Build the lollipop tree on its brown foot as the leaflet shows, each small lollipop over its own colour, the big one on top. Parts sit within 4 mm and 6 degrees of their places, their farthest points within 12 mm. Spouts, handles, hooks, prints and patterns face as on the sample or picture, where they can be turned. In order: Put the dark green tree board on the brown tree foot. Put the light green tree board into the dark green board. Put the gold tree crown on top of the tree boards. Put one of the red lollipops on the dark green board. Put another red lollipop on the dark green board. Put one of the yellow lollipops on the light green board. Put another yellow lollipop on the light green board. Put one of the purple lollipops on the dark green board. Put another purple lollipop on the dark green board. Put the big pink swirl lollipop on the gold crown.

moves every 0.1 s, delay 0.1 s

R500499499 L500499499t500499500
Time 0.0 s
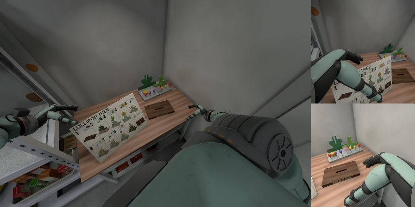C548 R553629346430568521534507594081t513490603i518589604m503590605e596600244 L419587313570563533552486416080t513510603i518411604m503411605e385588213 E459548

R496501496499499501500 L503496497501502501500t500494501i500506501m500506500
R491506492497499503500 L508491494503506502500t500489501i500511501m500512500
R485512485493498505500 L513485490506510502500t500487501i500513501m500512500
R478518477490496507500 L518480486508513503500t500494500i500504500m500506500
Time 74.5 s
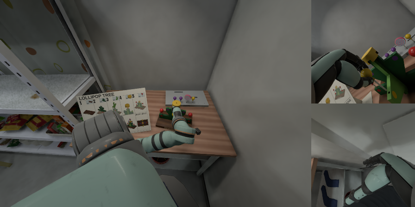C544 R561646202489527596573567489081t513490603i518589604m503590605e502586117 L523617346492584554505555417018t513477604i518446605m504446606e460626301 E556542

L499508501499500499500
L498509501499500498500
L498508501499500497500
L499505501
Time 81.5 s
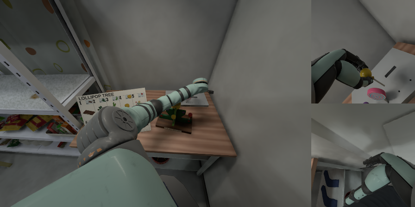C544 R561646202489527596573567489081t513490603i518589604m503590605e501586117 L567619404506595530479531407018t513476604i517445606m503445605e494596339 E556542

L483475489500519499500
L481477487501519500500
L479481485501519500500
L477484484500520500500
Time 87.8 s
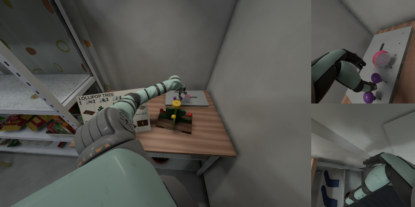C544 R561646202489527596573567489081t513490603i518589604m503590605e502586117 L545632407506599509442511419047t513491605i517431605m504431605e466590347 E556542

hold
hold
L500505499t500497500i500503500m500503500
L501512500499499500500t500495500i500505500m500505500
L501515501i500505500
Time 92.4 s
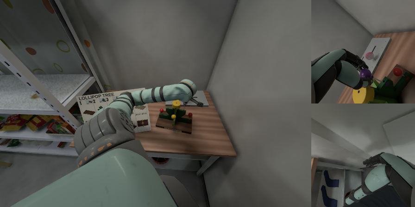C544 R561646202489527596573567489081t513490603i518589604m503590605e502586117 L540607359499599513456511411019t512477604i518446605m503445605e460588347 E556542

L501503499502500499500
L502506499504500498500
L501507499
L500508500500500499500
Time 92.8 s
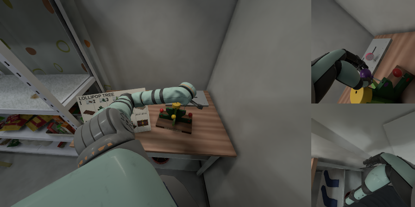C544 R561646202489527596573567489081t513490603i518589604m503590605e502586117 L541609359501599516457515411019t512477604i518446605m503445605e460589347 E556542

L500509502498500500500
L500509502497500501500
L501505501
Lt502487497
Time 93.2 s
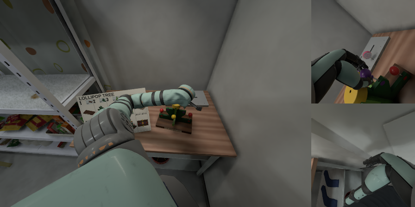C544 R561646202489527596573567489081t513490603i518589604m503590605e502586117 L541613360500599513457512411019t512477604i518446605m503445605e459591346 E556542

hold
hold
L500499500500499500500t501493499i499504499m500503499
L500499500500498500500t499500500i500500501m500499500
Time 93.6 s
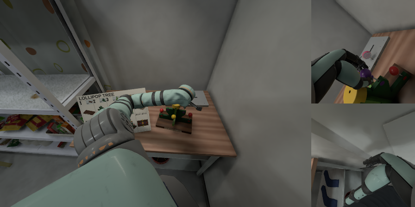C544 R561646202489527596573567489081t513490603i518589604m503590605e502586117 L541613360500599513457512411019t513477604i518446605m503445605e459591346 E556542

Lt500501500i500499500
Lt500501500i500499500m500498500
Lt500502500i500498500m500498500
L500498499t500502500i500497500m500497500
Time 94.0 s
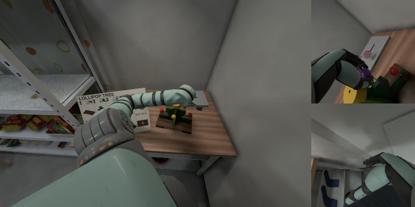C544 R561646202489527596573567489081t513490603i518589604m503590605e502586117 L541613360500599513458512410023t512479604i518444606m503443605e460591346 E556542

L500490498t500508500i500491500m500491500
L500480498t500510500i500489500m500489500
L499472501
L498469507500499499500
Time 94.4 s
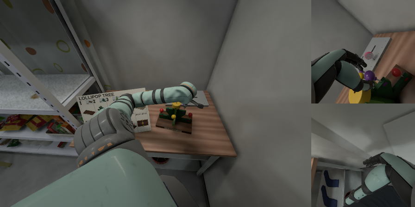C544 R561646202489527596573567489081t513490603i518589604m503590605e502586117 L541607359500599513458512410040t512487604i518434606m503433605e461590346 E556542

L496479523499497499500e498491504
L494492538499496499500
L492506547500496499500i500499500
L492516550500496499500
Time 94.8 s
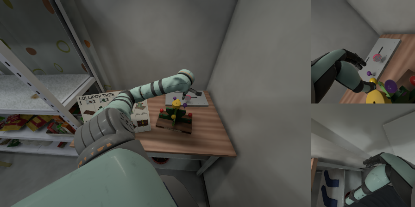C544 R561647202489527596573567489081t513490603i518589604m503590605e502586117 L539601372501599512462511408046t512490604i518432606m503431605e460586349 E556542

L492522549500496499500
L493526547500496499500
L494530545500496499500
L494533541500496498500
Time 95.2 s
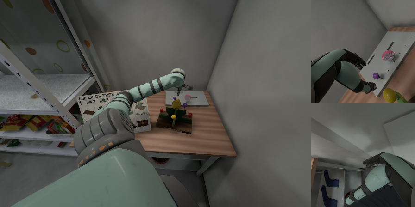C544 R561647202489527596573567489081t513490603i518589604m503590605e502586117 L536612393502599510468510406046t512490604i518431606m503431605e457587347 E556542

L495536535501496498500
L496537528501496499500
L498530517
L500521507
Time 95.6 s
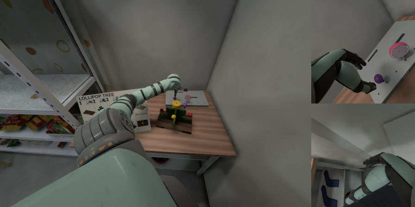C544 R561647202489527596573567489081t513490603i518589604m503590605e502586117 L534628407503600509474510404046t512490604i518431606m503431605e460590346 E556542

L500511501
hold
L500499499
hold
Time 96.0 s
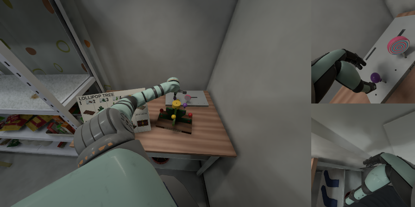C544 R561647202489527596573567489081t513490603i518589604m503590605e502586117 L534632408503599510474511404046t512490604i518431606m503431605e461592345 E556542

L500499500t501497500i500503500m500503500
L500505500t501495500i500505500m500505500
L501511500t500495500m500505500
L501515501t500496500i500505500m500505500
L501515501t500496500i500506500m500505500
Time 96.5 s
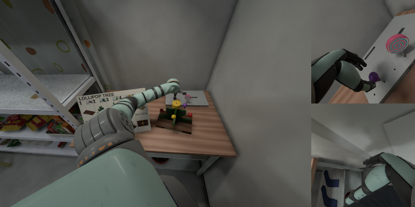C544 R561647202489527596573567489081t513490603i518589604m503590605e502586117 L534635409503599510474511404039t513486604i518435606m503435605e462593344 E556542

L500513500t500496500i500506500m500505500
L500510500t500496500i500506500m500505500
L500505500t500496500i500507500m500505500
Lt500496500i500507500m500505500
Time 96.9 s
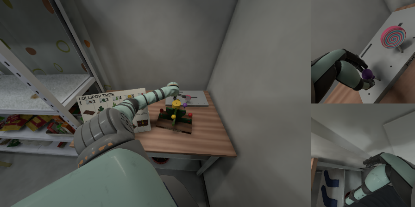C544 R561647202489527596573567489081t513490603i518589604m503590605e502586117 L534641409503599510474511404028t513482604i518442606m503441605e463595343 E556542

Lt500496500i500507500m500505500
Lt500501500i500501499m500505500
Lm500506500
Lt500493499i499507498m500501499
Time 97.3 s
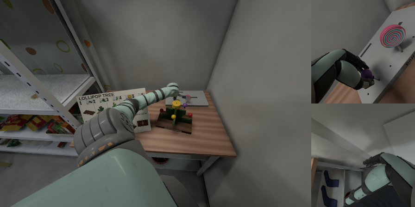C544 R561647202489527596573567489081t513490603i518589604m503590605e502586117 L534642409503599510474511404022t513481605i518446606m503446606e463596343 E556542

Lt501487497i499510498m500501499
Lt500486497
hold
Lm501503498
